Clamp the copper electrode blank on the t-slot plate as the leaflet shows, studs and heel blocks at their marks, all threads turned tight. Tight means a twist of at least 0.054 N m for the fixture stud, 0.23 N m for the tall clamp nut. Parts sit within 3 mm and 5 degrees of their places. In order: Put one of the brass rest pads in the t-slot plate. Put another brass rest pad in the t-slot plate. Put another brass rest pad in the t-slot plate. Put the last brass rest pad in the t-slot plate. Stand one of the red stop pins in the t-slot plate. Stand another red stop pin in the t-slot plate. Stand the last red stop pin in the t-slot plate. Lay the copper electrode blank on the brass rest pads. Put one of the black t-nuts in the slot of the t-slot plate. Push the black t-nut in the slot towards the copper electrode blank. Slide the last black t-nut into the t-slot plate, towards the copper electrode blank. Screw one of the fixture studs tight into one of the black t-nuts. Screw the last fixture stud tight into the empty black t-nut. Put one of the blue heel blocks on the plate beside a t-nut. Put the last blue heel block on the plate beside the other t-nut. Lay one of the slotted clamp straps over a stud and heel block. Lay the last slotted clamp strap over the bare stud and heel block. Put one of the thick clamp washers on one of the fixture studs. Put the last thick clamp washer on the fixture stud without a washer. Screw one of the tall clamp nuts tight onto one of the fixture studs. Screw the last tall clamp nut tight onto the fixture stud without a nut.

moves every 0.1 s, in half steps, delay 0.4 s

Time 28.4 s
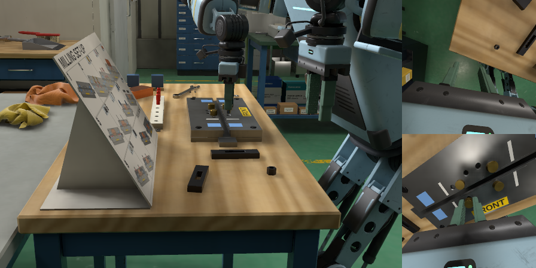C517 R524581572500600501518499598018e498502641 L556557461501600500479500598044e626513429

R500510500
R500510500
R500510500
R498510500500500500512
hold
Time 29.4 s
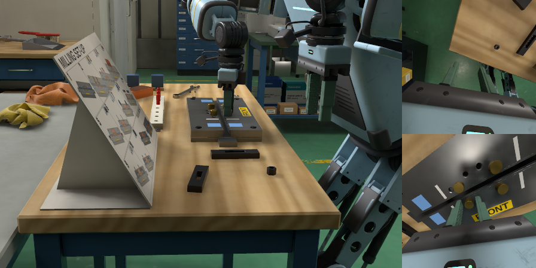C517 R524585572500600500519500598030e498505641 L556557461501600500479500598044e626513429

R500476500
R496470504
R490472510500500500494
R471474523
R449478541
R427482560
R412482572e526488587
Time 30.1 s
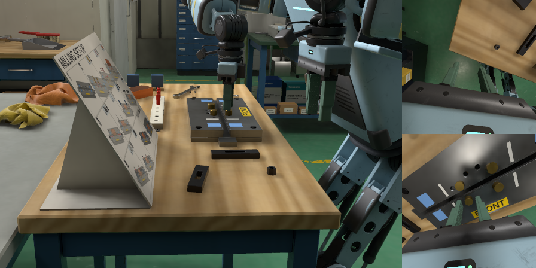C517 R523580573500600500519500598028e498503642 L556557461501600500479500598044e626513429

R404486578
R400490580
R400496584
R402496582
R408502576
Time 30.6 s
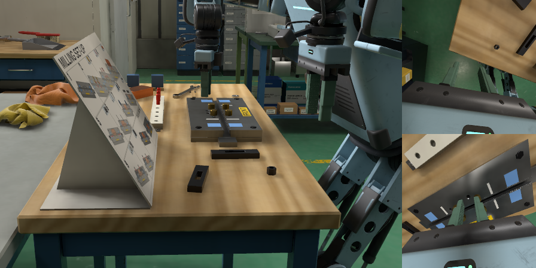C517 R505574587500600499519501598024e503500660 L556556461500600500479500598044e626513429

R420506566e513506524
R437510550e506504512
R457512533e502508506
R478514517e500508502
R494520506e498508498
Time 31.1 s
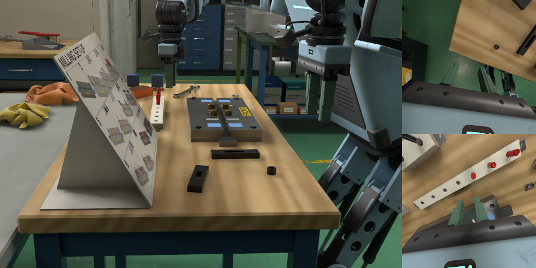C517 R481573606500600499519501598024e510502676 L556557461501600500479500598044e626513429

R498512502
hold
hold
hold
R500504498
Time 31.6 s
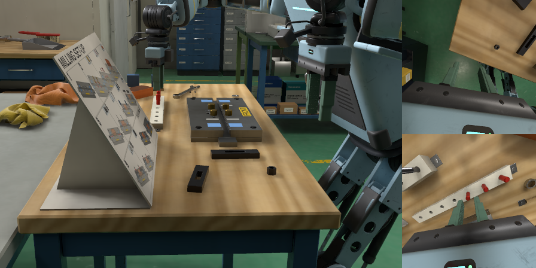C517 R471577614500600499519501598024e511504678 L556557461500600500479500598044e626513429

R500512496
R500522496
R500528498
R500524498
R500516500
R500508500
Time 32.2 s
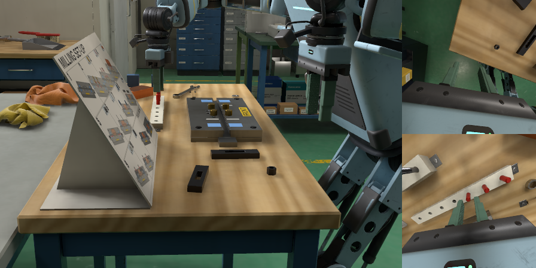C517 R471579614500600500519500598024e510505678 L556557461501600500479500598044e626513429

R500502500500500500476
hold
hold
hold
R500498500
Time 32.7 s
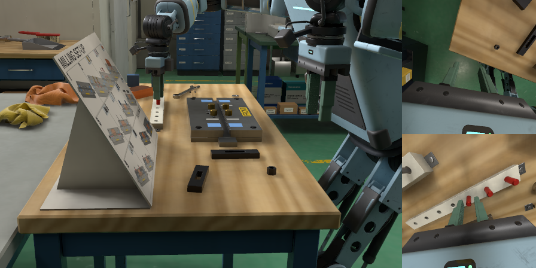C517 R471584614500600500519500598024e510507677 L556557461501600500479500598044e626513429

R500490500
R500480500
R500472498
R502468496
R512472486
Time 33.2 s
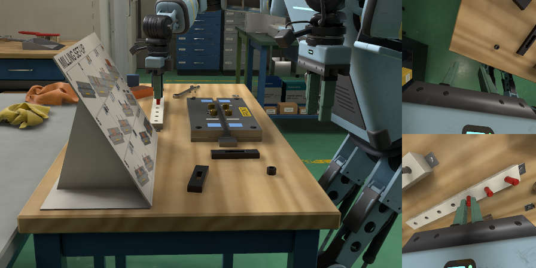C517 R471584614500600500519500598010e510507677 L556557461501600500479500598044e626513429

R525478473
R543480453e492482482
R556480435e485482470
R568482420e479480454
R576486412
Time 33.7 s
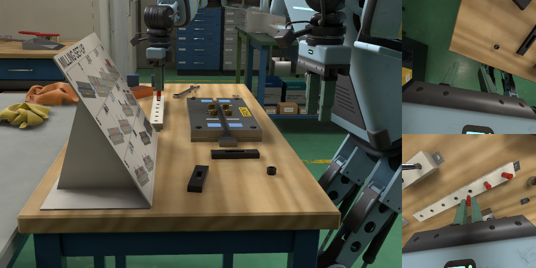C517 R472577612500600500519500598010e510504677 L556557461501600500479500598044e626513429

R580486408
R580488410
R574490416e478486425
R568494422e482486424
R558502435e486494432
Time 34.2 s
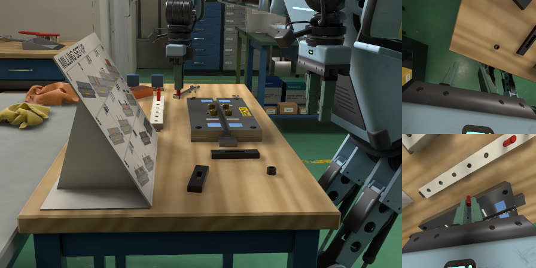C517 R490572592499600500519500598010e506499668 L556557461501600500479500598044e626513429

R549512445e489504440
R537518457e491508454
R527518469e495508462
R516518484
R504518494
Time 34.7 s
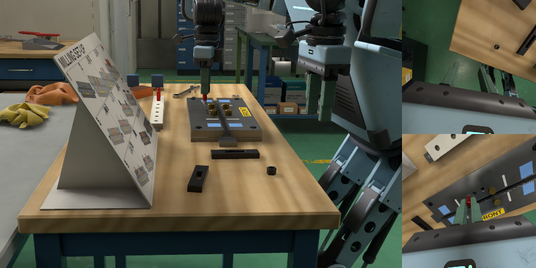C517 R507571573500600500519500598010e500496648 L556557461501600500479500598044e626513429

R500514500
hold
hold
hold
R500502502
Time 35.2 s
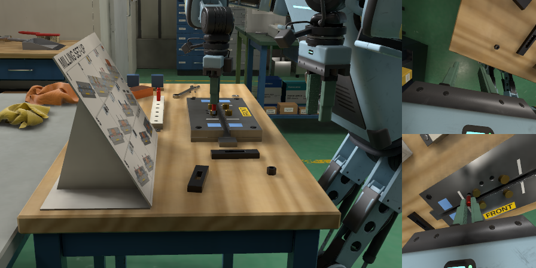C517 R514576566500600500519500598010e499499639 L556557461501600500479500598044e626513429

R500506502
R500510502
R500510500
R502510500
R502512500
R500512500
R498510500
